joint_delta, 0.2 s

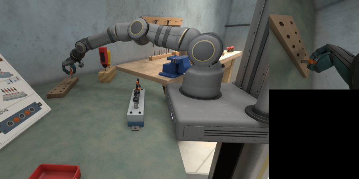R joints 30 70 26 39 -39 23 -22, 726 -252 955, 20 -47 -86, 97 19 12, 16, tips 13 24 104, 20 51 105, 6 52 105. Torso joints 580. Base. Camera 254 500 1167, 11 -91 -39, -99 -10 -4

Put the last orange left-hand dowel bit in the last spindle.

R499503501495500502498484t500506498i499497499m500497499 B453511501
